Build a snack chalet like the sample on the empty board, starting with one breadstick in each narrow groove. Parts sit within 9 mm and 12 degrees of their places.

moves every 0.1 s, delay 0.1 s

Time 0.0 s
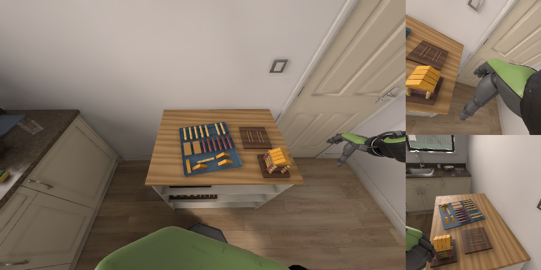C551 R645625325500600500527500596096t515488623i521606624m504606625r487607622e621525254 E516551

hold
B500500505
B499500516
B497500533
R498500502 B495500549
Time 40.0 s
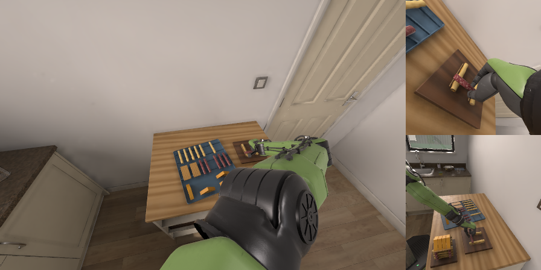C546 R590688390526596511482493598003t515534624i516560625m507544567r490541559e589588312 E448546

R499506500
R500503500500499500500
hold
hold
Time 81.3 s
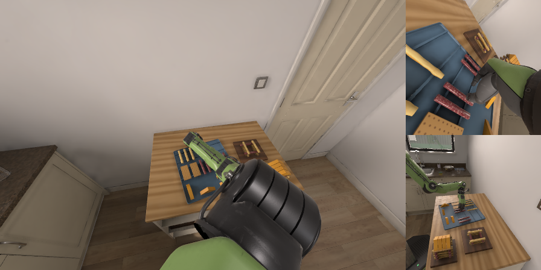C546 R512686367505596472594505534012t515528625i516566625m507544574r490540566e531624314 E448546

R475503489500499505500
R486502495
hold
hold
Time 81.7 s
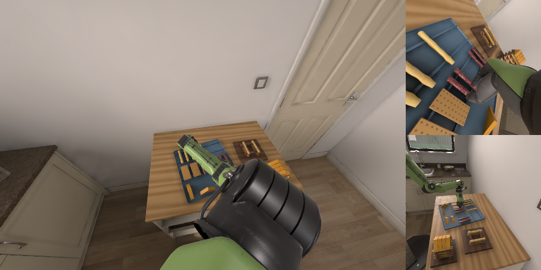C546 R504687363499596472593511535012t515528625i516566625m507544574r490540566e528626311 E448546

hold
R501506500500499500500
R502511500500499501500
R502514500
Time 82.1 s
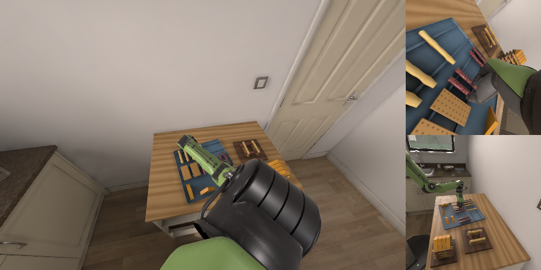C546 R504688363499596472593511536012t515528625i516566625m507544574r490540566e527626311 E448546

R501514501500500501500
R500512501
R499509500500500501500
R500507499
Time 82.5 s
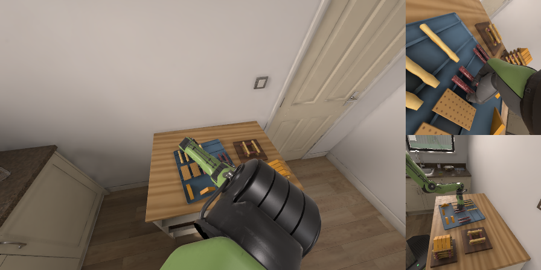C546 R504694364498596471593513536012t515528625i516566625m507544574r490540566e526627311 E448546

R500506500
hold
Rt500501500
hold
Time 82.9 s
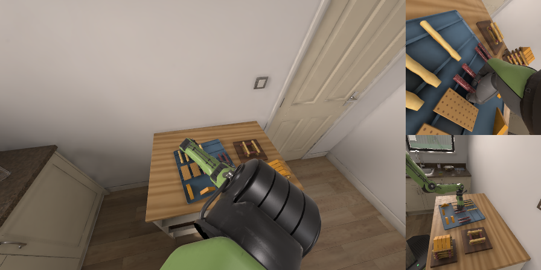C546 R504695364497596471592513536012t515528625i516565625m507544574r490540566e526627311 E448546

hold
Rt500503499
Rt500506499i500496500
Rt500505500
Ri500496500
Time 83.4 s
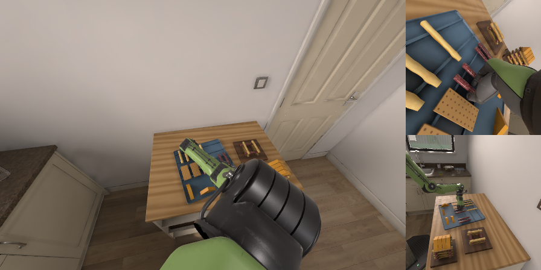C546 R504695364497596471592513536008t515531624i516565625m507544574r490540566e526627311 E448546

Rt499503500i500496500
Rt499503500i500496500
Rt500503499i500497499
Rt501505498i501495498m500500497r500500497
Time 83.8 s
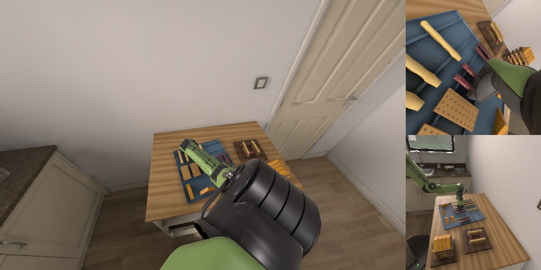C546 R504695364497596471592513536003t515534625i515561626m507544574r490540566e526627311 E448546

hold
Rt501507498i501494498m500500497r500500497
Ri501494499m500500497r500500497
R500500499m500500497
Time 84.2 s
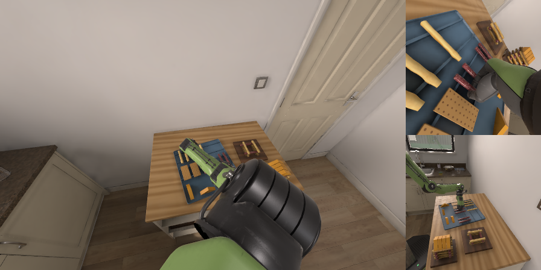C546 R504695364497596471592513536002t515535624i516560625m507544571r490540563e526627311 E448546

hold
Rm500500497r500501498
R501494500
R503485501501499498500
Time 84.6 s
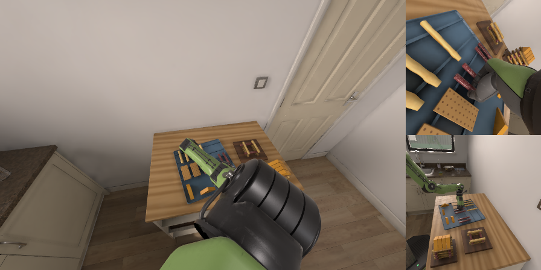C546 R504695364497596471592513536002t515535624i516560626m507544568r490541560e526627311 E448546

R514480504504496498500
R527481507507491498500
R535486509509488498500
R535491509510486498500
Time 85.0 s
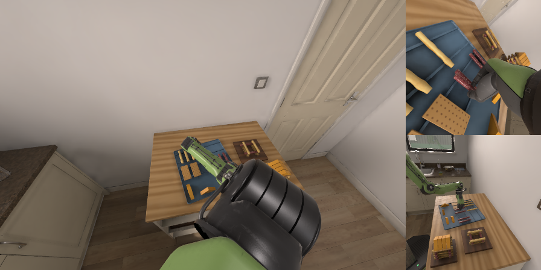C546 R510689365502597477590509542002t515535624i516561626m507544566r490541559e535627310 E448546

R532494508510485499500
R529495507510485499500
R528496507509484499500
R528497507508484499500
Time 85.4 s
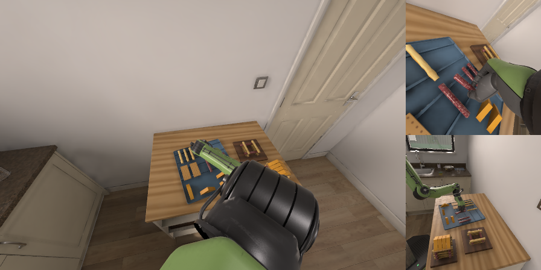C546 R524686369507599492580500560002t515535624i516561626m507544566r490541559e553625306 E448546

R528497507507483499500
R527497507506483498500
R527497507505483498500
R527497507504483497500
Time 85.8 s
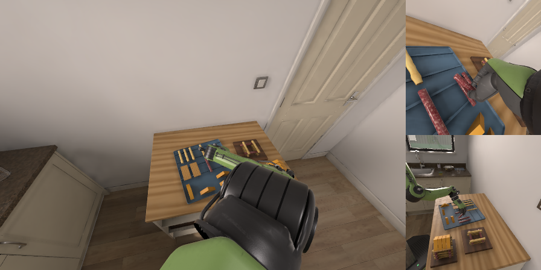C546 R535685373509599504563491577002t515535624i516561626m507544566r490541559e569617305 E448546

R527497508503483496500
R527497508502482496500
R528497508501482496500
R529497508500483495500
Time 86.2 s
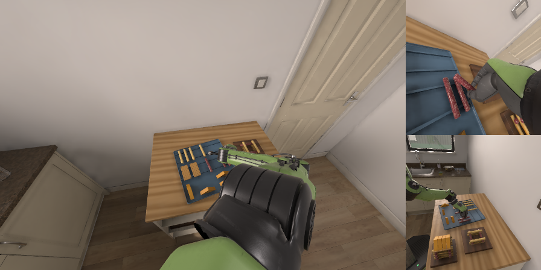C546 R547684377512599511541485590002t515535624i516561626m507544566r490541559e582605306 E448546

R529497509498483494500
R529497509497483493500t501505499
R530496509496484493500
R532496510495484493500
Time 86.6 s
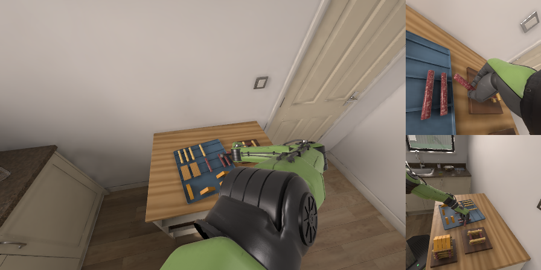C546 R559682380517598513516484597002t515535624i516560626m507544566r490541559e588590311 E448546

R535496511494484493500
R538496512493485493500
R540495513493488495500
R541495513494491497500
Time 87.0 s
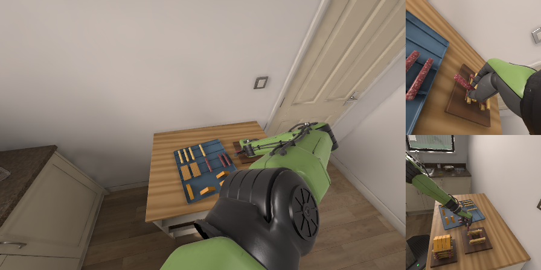C546 R574681385524597510492492599002t516535624i516560626m507544566r490541559e589577318 E448546

R536496511496495499500
R528496508498498500500
R516497505
R506499502
